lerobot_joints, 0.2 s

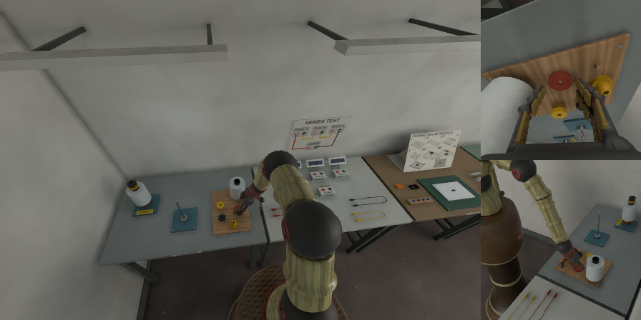R joints 13 33 61 64 57 29 -131, 606 -17 51, 17 38 -91, -91 42 1, 69. Torso joints 411. Camera 55 163 1103, 65 -23 -73, -33 -94 0
{"j1.pos": 13.3, "j2.pos": 33.0, "j3.pos": 61.0, "j4.pos": 63.7, "j5.pos": 57.3, "j6.pos": 29.5, "j7.pos": -130.8, "grip.pos": 52, "t1.pos": 410.9}

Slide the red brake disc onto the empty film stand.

{"j1.pos": 13.3, "j2.pos": 33.7, "j3.pos": 61.2, "j4.pos": 63.1, "j5.pos": 57.6, "j6.pos": 29.3, "j7.pos": -131.2, "grip.pos": 52, "t1.pos": 410.9}
